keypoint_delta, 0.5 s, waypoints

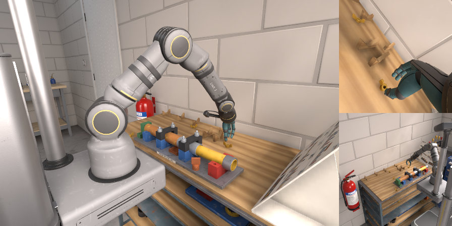R 255 348 763, 0 100 0, 61 0 79, 34, tips 12 16 105, 18 63 106, 3 63 106. Base. Camera 411, -1 28 96, 100 4 0

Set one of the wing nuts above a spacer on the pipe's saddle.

R500538499503500502497500496t500500500i500500500m500500500 B500500500
